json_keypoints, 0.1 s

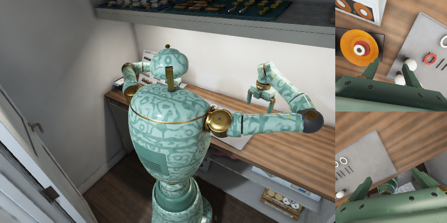R 370 -335 1087, -2 0 -100, -39 -92 1, 110. L 483 264 949, -1 0 -100, 1 -100 0, 63. Base. Camera -541 -443 1772, 62 48 -63, 54 -83 -10
{"right": {"points": [372.5, -335.1, 1207.1, 395.6, -275.6, 1086.5, 344.8, -395.2, 1087.8]}, "left": {"points": [483.5, 263.5, 1069.1, 483.1, 222.4, 949.0, 481.9, 305.3, 949.3]}, "base": [0.0, 0.0, 0.000]}

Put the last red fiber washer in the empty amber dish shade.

{"right": {"points": [372.5, -335.3, 1207.2, 395.6, -275.6, 1086.6, 344.8, -395.3, 1087.8]}, "left": {"points": [487.1, 207.9, 1068.7, 484.5, 166.9, 948.5, 487.6, 249.8, 948.8]}, "base": [0.0, 0.2, 0.000]}
